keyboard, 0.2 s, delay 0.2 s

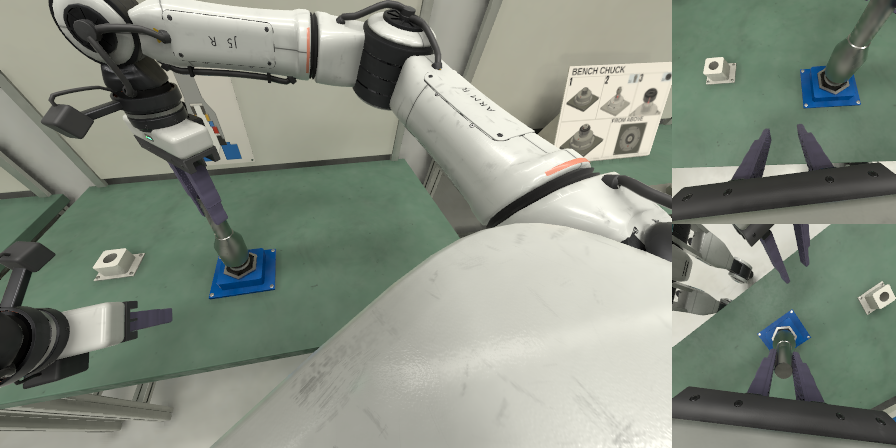R -228 287 299, 0 100 0, -83 0 56, 29. L -330 400 144, -11 89 44, 97 0 25, 49. Base. Camera 1300, 0 73 68, 100 0 0

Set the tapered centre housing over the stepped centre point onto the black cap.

R> f5 x10
